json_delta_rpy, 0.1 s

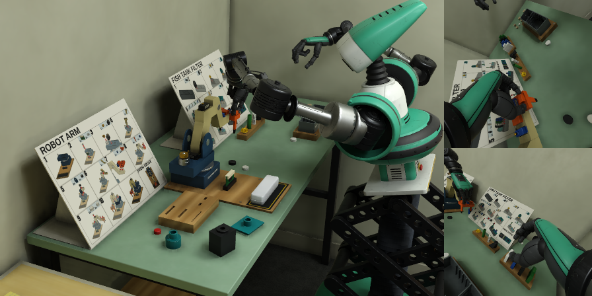R 448 -411 233, 26 45 -85, 85 31 42, 30, tips 15 24 125, 23 69 125, 6 70 125, -10 40 66, -22 39 60. L 554 19 164, 21 8 -97, 1 100 9, 15, tips 15 -25 124, 16 -65 125, 7 -45 63, -10 -43 56, -22 -42 51. Base. Camera -161 1858 910, 35 -84 -41, -92 -39 2

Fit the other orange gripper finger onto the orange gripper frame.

{"left": {"position": {"x": 0.0, "y": 0.1, "z": 1.5}, "grip": 0.17, "index": {"index_x": 0.4, "index_y": -1.6, "index_z": 0.0}, "middle": {"middle_x": 0.0, "middle_y": 0.5, "middle_z": 1.1}, "ring": {"ring_x": 0.1, "ring_y": 0.6, "ring_z": 1.0}}}
